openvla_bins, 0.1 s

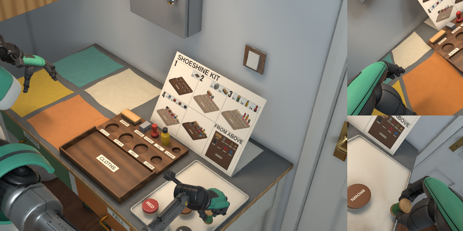R 109 301 1353, 0 76 66, 75 -44 50, 18, tips 16 29 124, 24 63 126, 6 61 126, -10 41 57, -21 41 52. L -486 -117 1619, -1 76 65, -74 43 -51, 96, tips 15 12 123, 21 -106 124, 4 -106 125, -13 -107 122, -28 -104 102. Base. Camera 1172, 1 -76 -65

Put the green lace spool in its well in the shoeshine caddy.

126 116 127 128 128 128 8 128 128 128 128 128 128 128 128 128 128 128 128 128 128 128 128 128 128 128 128 128 255 128 128 128 128 128 128 128 128 128 128 128 128 128 128 128 128 128 128
